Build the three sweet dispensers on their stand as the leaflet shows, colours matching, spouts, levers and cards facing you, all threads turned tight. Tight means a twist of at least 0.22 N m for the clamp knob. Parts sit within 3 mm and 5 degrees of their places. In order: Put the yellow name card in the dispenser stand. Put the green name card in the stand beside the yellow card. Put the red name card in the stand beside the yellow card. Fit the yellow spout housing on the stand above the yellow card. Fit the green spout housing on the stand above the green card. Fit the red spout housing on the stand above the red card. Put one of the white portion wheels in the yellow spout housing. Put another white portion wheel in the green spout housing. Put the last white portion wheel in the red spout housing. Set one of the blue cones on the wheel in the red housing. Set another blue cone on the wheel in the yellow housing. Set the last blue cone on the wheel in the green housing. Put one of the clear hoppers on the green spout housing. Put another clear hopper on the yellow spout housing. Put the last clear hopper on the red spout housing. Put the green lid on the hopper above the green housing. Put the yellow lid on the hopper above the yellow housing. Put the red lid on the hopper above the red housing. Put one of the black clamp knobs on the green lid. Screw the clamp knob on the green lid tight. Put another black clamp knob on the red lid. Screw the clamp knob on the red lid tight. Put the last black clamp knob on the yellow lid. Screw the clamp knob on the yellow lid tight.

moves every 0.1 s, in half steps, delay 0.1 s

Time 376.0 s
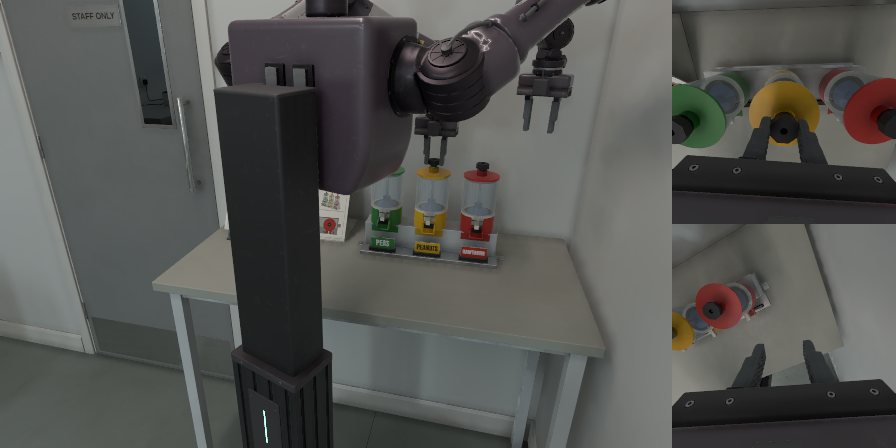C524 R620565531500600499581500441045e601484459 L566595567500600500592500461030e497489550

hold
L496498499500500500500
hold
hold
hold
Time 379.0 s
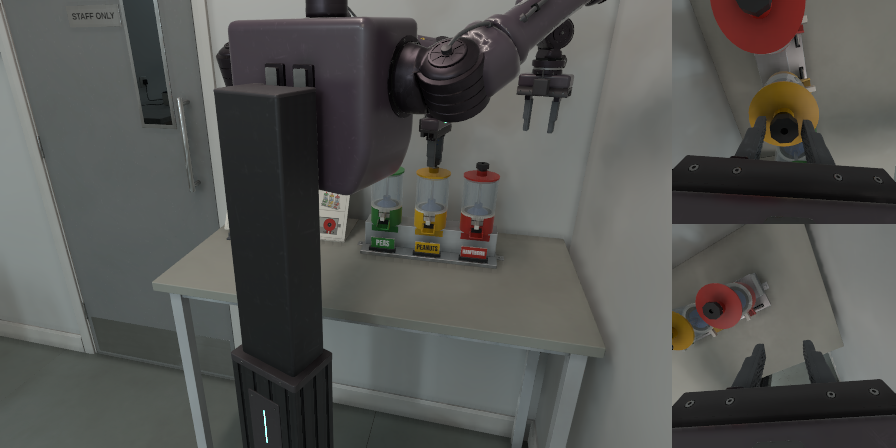C524 R620565531500600499581500441045e601484459 L566595567500600500455500411041e494504561

L496500499500390500500e508500494
L496500499500392500500e508504496
L496498499500392500500e508506496
L496498499500392500500e507510498
L494498498500392500500
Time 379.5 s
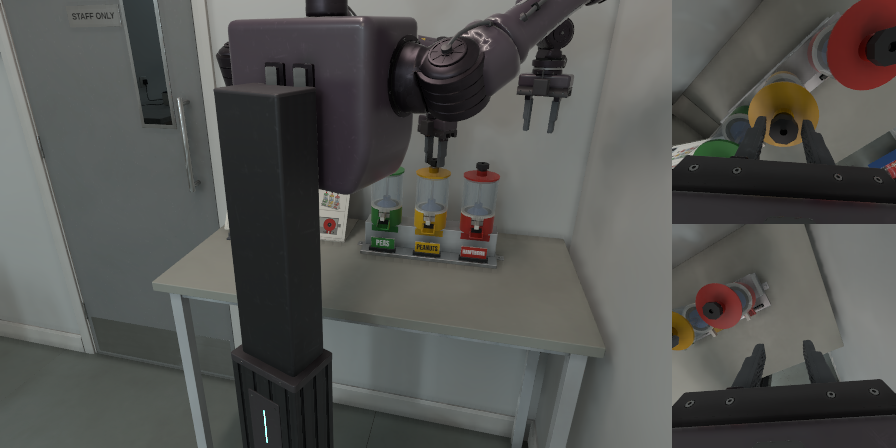C524 R620565531500600499581500441045e601484459 L567595567500600500555500416041e494504560

L494498500500398500460
L496500501500438500460
L496500499500480500460
hold
hold
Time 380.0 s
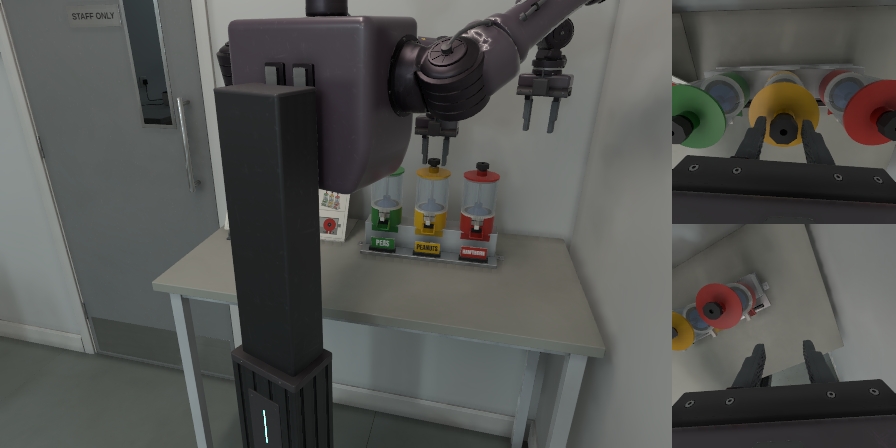C524 R620565531500600499581500441045e601484459 L567595567500600500592500461038e494509562

L496498499500500500469
hold
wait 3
L497498497500548500500e505486491
L497498497500594500500
L497498497500608500500
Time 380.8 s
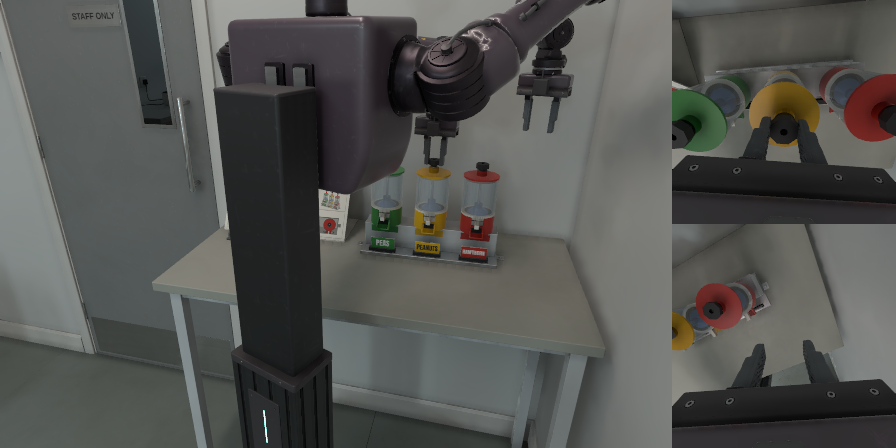C524 R620565531500600499581500441045e601484459 L566595567500600500585501448030e494507561

L496498499500608500500e507476485
L496498499500608500500
L494498498500610500500
L494498498500610500500e508474482
L494498498500610500500
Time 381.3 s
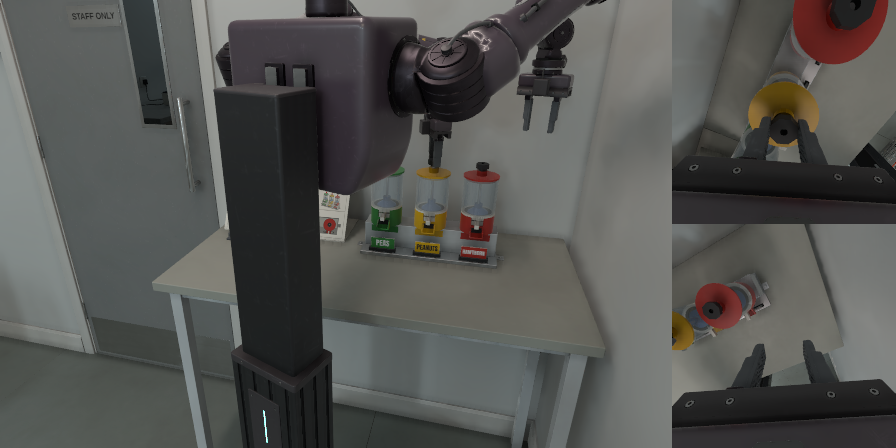C524 R620565531500600499581500441045e601484459 L567595567500600501498501400030e495500558

L494498498500608500500
L496498501500608500500e509498492
L496498501500610500500e506508500
L496498501500610500500e508506496
L496498501500608500500e508504494
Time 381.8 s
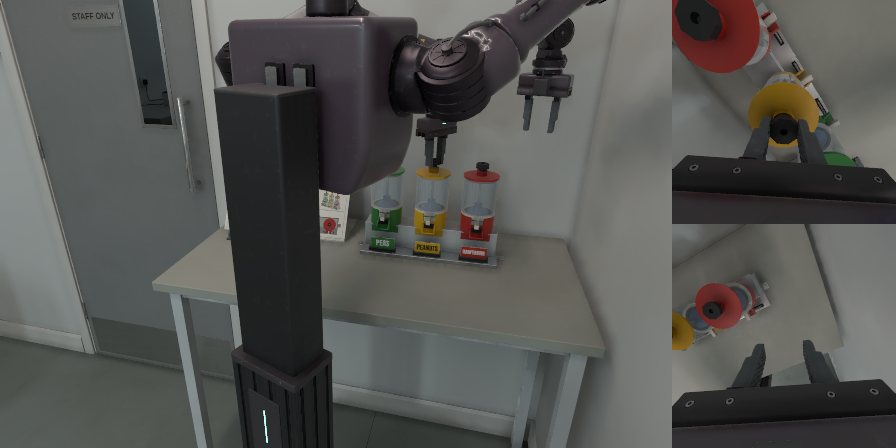C524 R620565531500600499581500441045e601484459 L566595567501600500412501453030e495495556

L496498501500608500500e508504496
L496498501500608500500e506508500
L496498501500608500500e509510499
L497498501500610500500e508506496
L497498501500610500500e510506495
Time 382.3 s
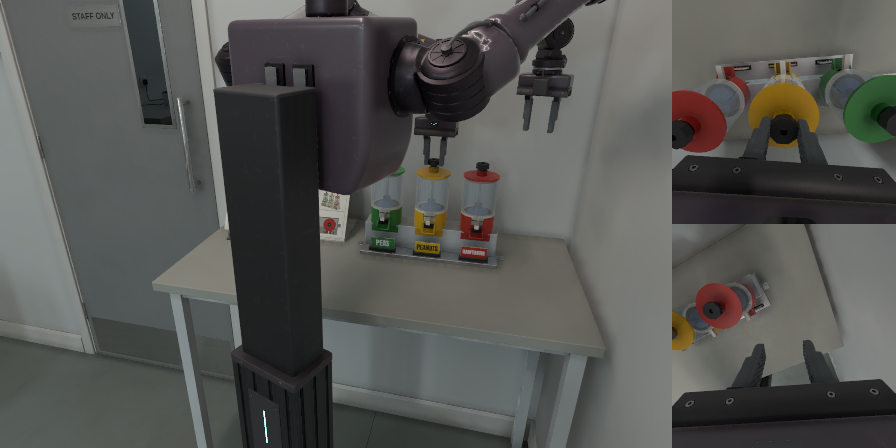C524 R620565531500600499581500441045e601484459 L566595567500600500415500552030e495496556

L497498501500610500500e511504493
L497498501500610500500e508502494
L497498501500610500500e508504496
L498498499500610500500e508506496
L498498499500608500500e508506496
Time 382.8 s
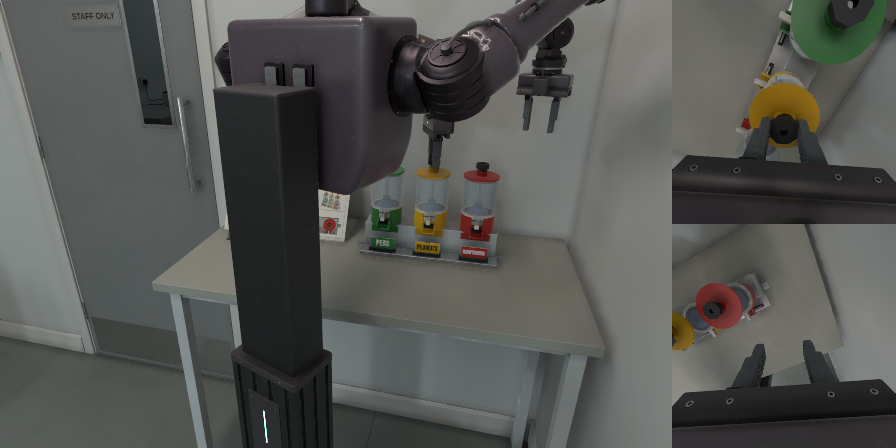C524 R620565531500600499581500441045e601484459 L566595567500600499504501600030e496495555

L498498499500608500500e508506496
L498498499500610500500e508506496
L498498499500610500500e508506496
L498498499500610500500
L499498497500610500500
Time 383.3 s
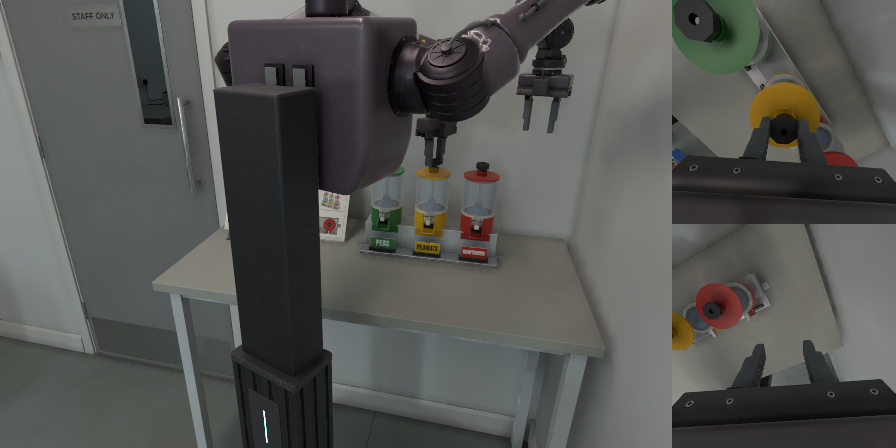C524 R620565531500600499581500441045e601484459 L566595567499600500589501546030e496495555

L499498497500610500500
L497498497500602500500
L496498499500562500500
L496498499500520500500
hold
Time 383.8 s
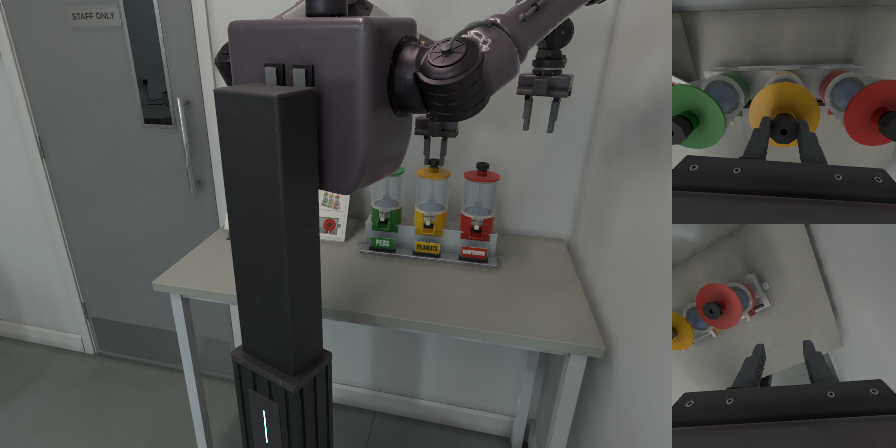C524 R620565531500600499581500441045e601484459 L566595567499600500591501459030e498489550

hold
R496498499 L496498499500500500511
hold
hold
hold
hold
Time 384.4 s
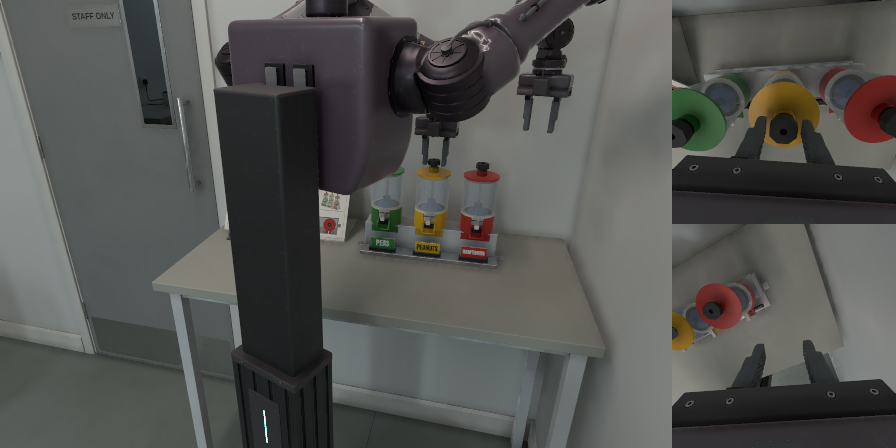C524 R620565531500600499581500441045e601484459 L567595567500600500591501458041e498489550

hold
L496498499500474500500
L496500499500430500500
L496500499501402498500
L496498501501392498500
L494498500500392500500
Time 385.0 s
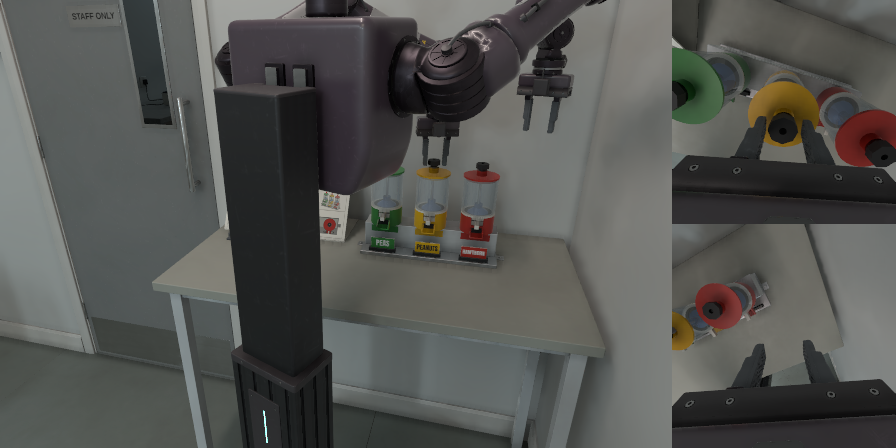C524 R620565531500600499581500441045e601484459 L567595567500600500600500502041e497492553

L494500498500392500500
L496500499500392500500
L496498499500392500500
L496498499500392500500
L496498499500392500500
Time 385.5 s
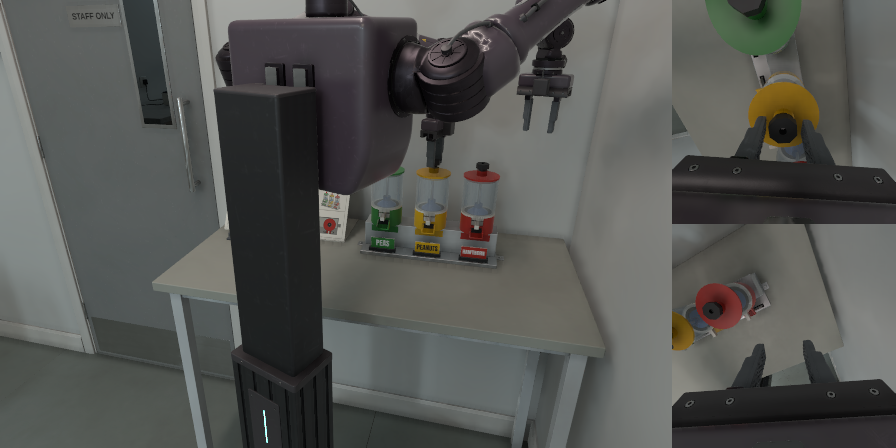C524 R620565531500600499581500441045e601484459 L566595567499600500548500588041e495500558

L496500499500392500500
L496500499500392500500e504514501
L494498498500392500500e506498496
L494498498502390501500e505504497
L496498499500390500500e505504497
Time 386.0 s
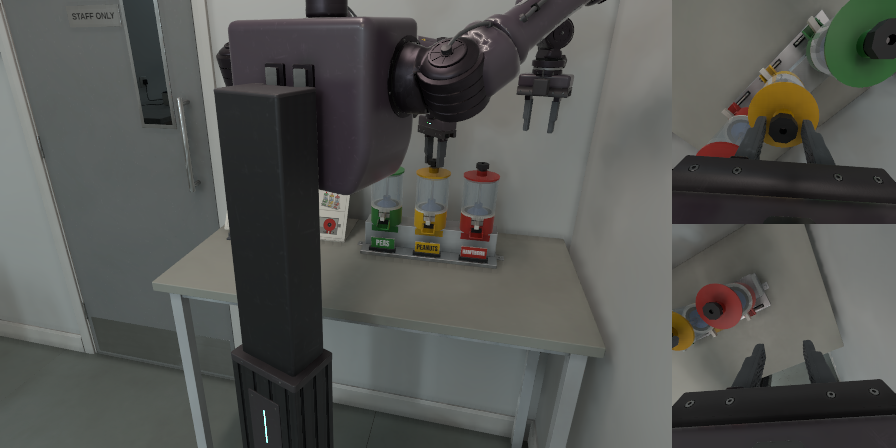C524 R620565531500600499581500441045e601484459 L566595567500600499448500586041e494504560

L496498499500392500500e506500496
L496498499500392500500e505504497
L496500499500392500500e505506497
L496500499500392500500e505506497
L496498499502392501500e505506497
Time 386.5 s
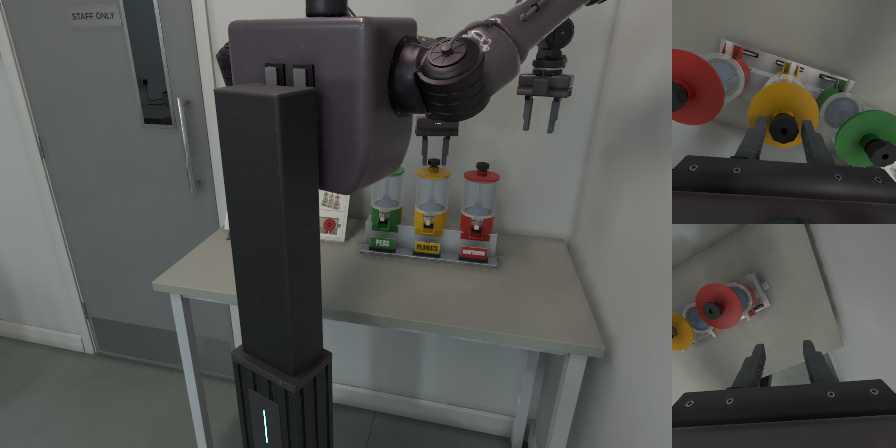C524 R620565531500600499581500441045e601485459 L566595567500600499400500498041e494505561

L496498499502390501500e508504496
L496500499500390500500e506500496
L496500499500392500500e506502496
L496498499500392500500e506504496
L496498499500390500500e505506497
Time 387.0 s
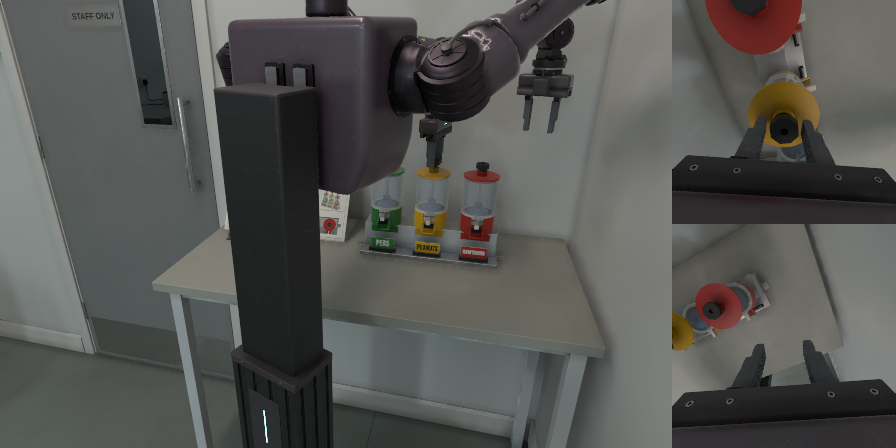C524 R620565531500600499581500441045e601484459 L566595567500600500452500412041e494505561

L496498499500392500500e505506497
L496498499500392500500e508502494
L494500498500392500500e508506496
L496498499500392500500e505508497
L496498501500390500500
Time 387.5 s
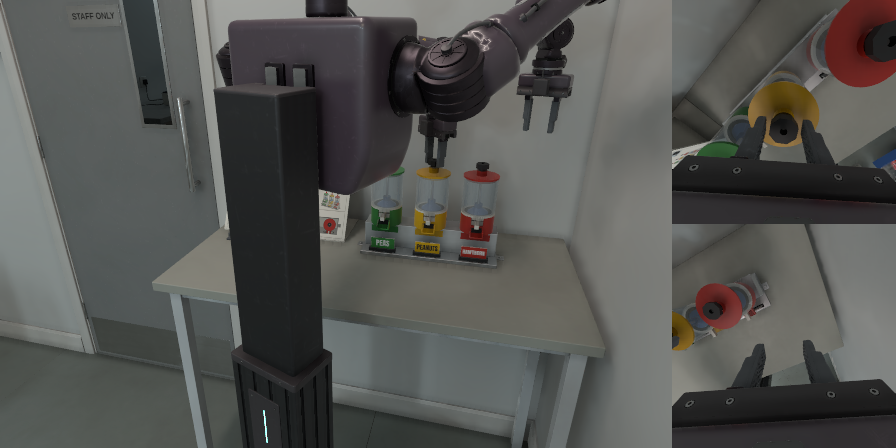C524 R620565531500600499581500441045e601484459 L567595567500600501551501414041e495505560

L496498501500416500460
L494500500500460500460
L496500499500490500460
hold
hold
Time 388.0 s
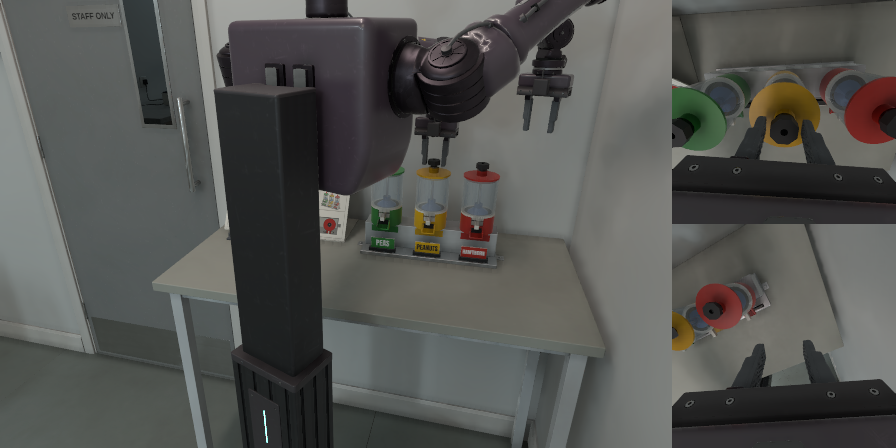C524 R620565531500600499581500441045e601485459 L566595567499600500591501459041e494508561

L494498498501502498465
Le503494497
hold
hold
hold
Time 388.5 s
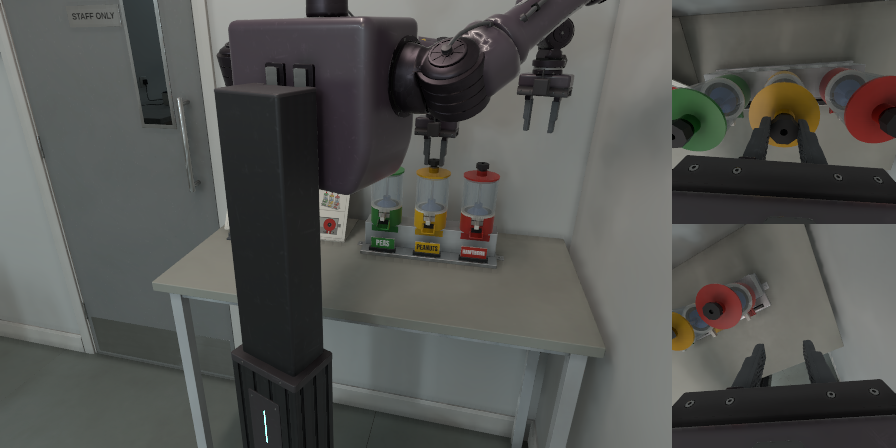C524 R620565531500600499581500441045e601484459 L566595567500600500591501458030e494507561

hold
hold
hold
L495496496
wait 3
L495496496500550500500
L495496496500598500500
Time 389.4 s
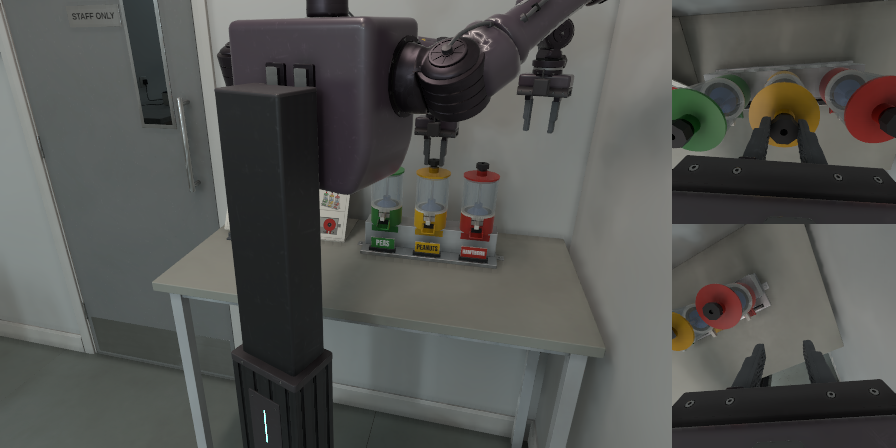C524 R620565531500600499581500441045e601484458 L566595567500600500588501453030e494507561

L495496496500614500500e507476485
L495496496500618500500
L495496496500618500500
L495496496500618500500e509470480
L495496496500618500500
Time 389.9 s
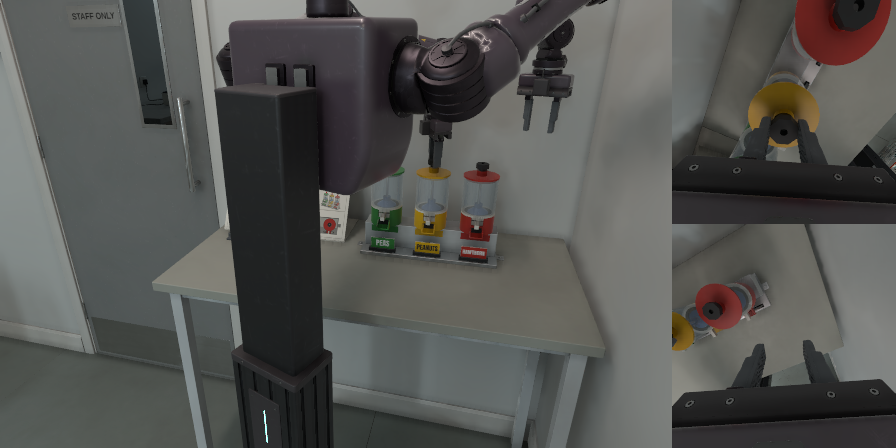C524 R620565531500600499581500441045e601484458 L567596567500600501499501400030e495500559

L494496498500618500500
L494496498500618500500
L494496498500616500500e508494490
L494496498500616500500e508504496
L494496498500616500500e508504496
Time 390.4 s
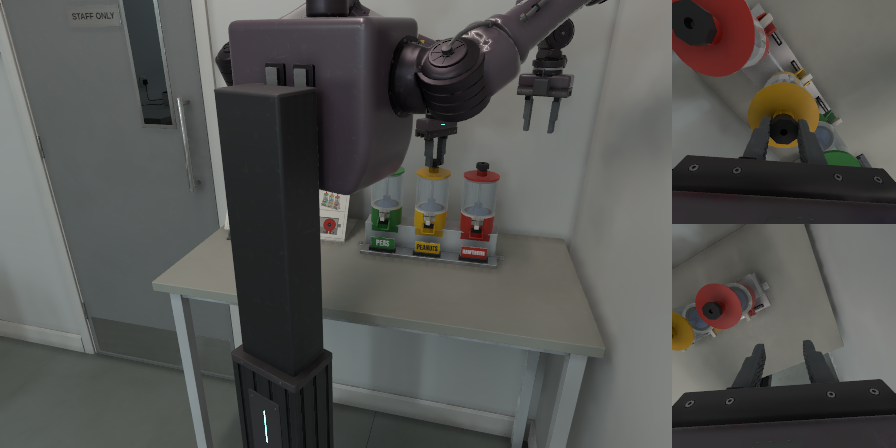C524 R620565531500600499581500441045e601484459 L566596567501600500409501458030e496494555

L494496498500616500500e508502494
L494496498500616500500e510504495
L494496498500616500500e509506497
L496496499500616500500e509508497
L496496499500616500500e510506495
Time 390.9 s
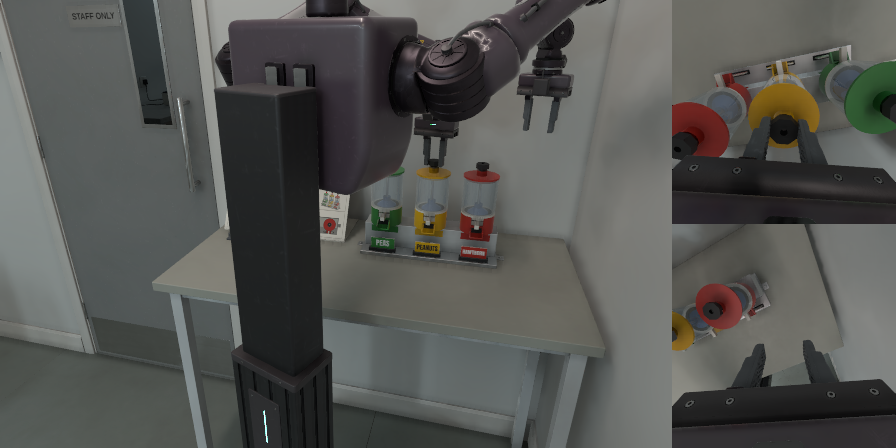C524 R620565531500600499581500441045e601484459 L566596567500600500422501563030e496493554

L496496499500616500500e509508497
L496496499500616500500e509508497
L496496499500618500500e509508497
L496496499500618500500e509508497
L497496497500616500500e509508497
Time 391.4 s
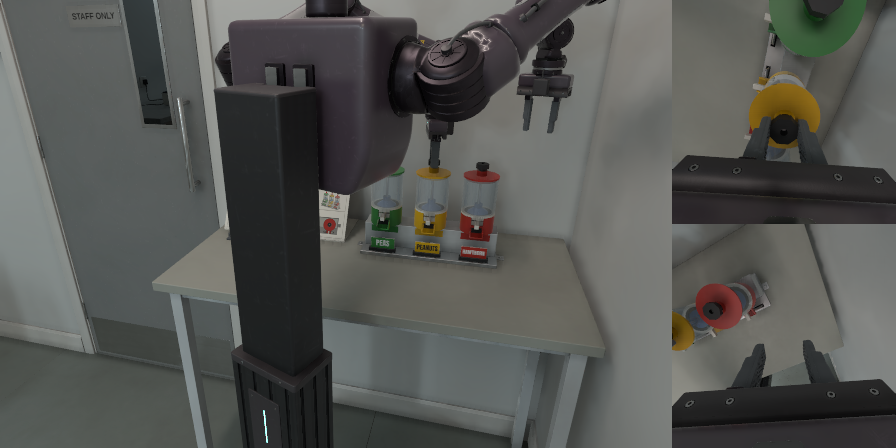C524 R620565531500600499581500441045e601484459 L566596567500600499523501597030e496494554

L497496497500616500500e508506496
L497496497500616500500e508506496
L497496497500616500500
L497496497500616500500
L497496497500616500500
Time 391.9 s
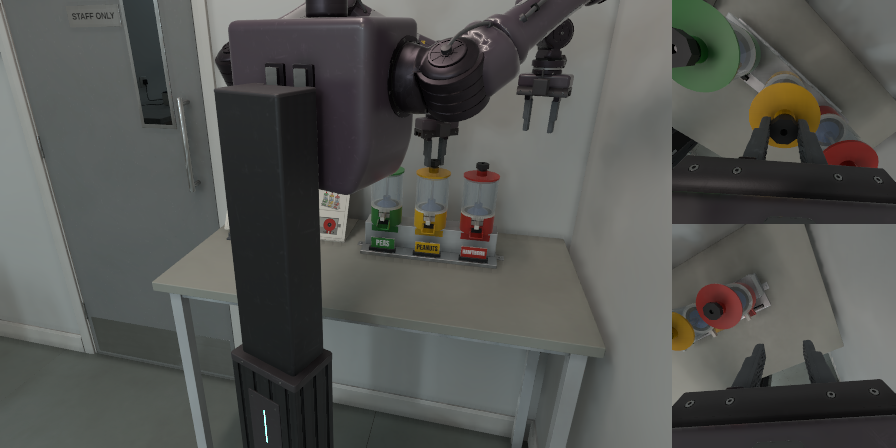C524 R620565531500600499581500441045e601484459 L566596567499600500598501522030e497493553

L495496496500608500500
L495496496500566500500
L495496496500522500500
hold
hold
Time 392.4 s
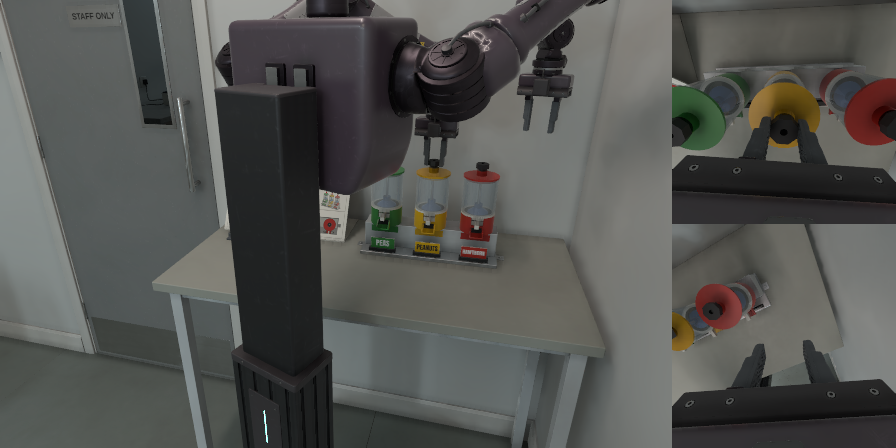C524 R620565531500600499581500441045e601484459 L566596567499600500592501460030e498488548

L495496496500500500511
hold
hold
hold
hold
hold
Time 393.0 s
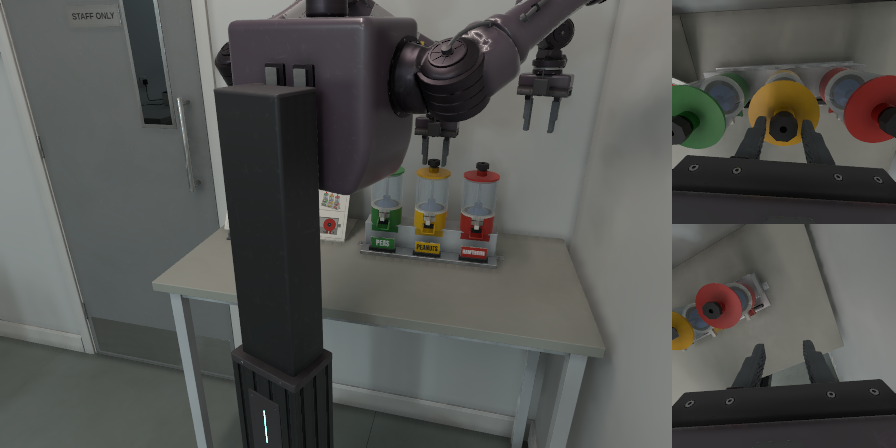C524 R620565531500600500581500441045e601484458 L566595566499600500591501459041e498488548

L496502501500474500500
L496500501500430500500
L496498499501400498500e497534528
L496498499501392498500
L496498501500392500500
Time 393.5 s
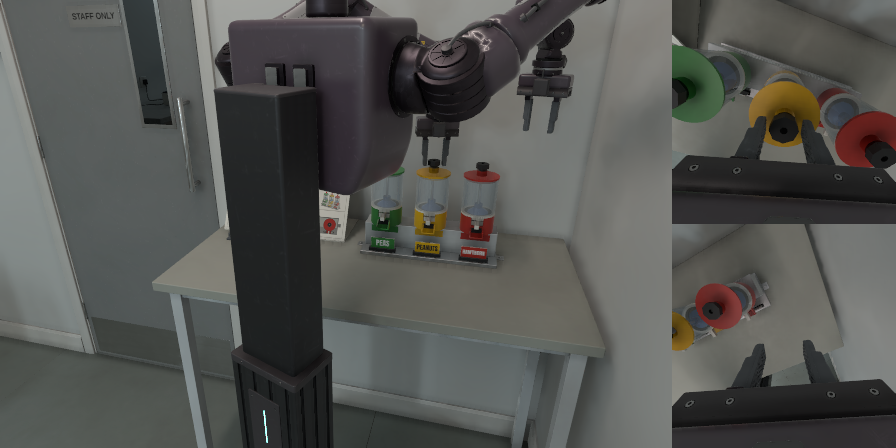C524 R620565531500600499581500441045e601484459 L566596567500600500600500504041e497491552

L496498499500392500500
L496500499500392500500
L494500498500392500500
L496498499500392500500
L496498499500392500500
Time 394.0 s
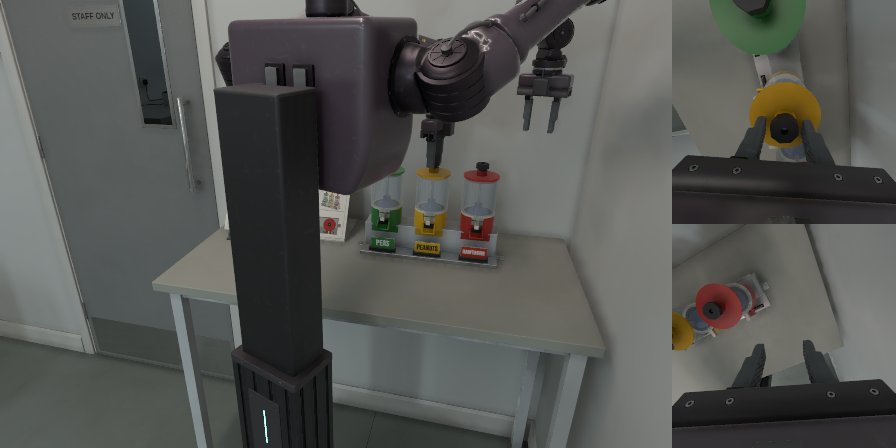C524 R620565531500600499581500441045e601484459 L566596567500600500546500589041e495499558

L496500499500392500500
L494500498500392500500e503516503
L494498498500392500500
L496496499500392500500e504508499
L496500499500390500500e508498494
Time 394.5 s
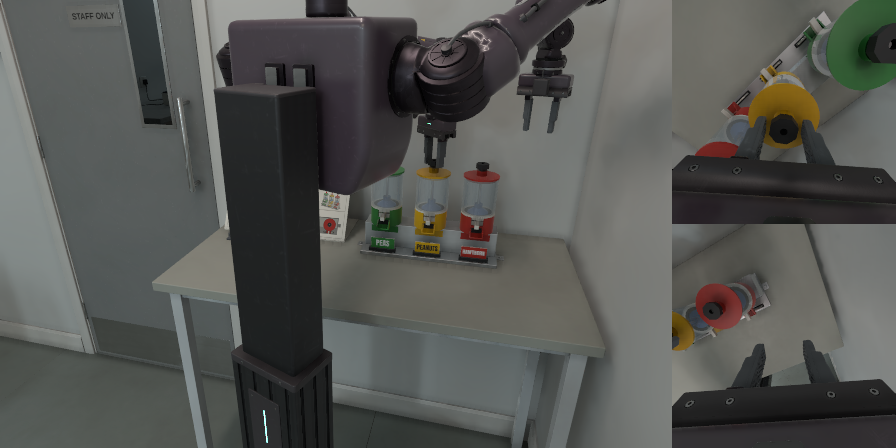C524 R620565531500600499581500441045e601484459 L566595567500600499447501585041e494505561

L496498499502392501500
L497498497500392500500e505506497
L496500499500392500500e506498494
L496498499500392500500e506502496
L496498499500392500500e505506497
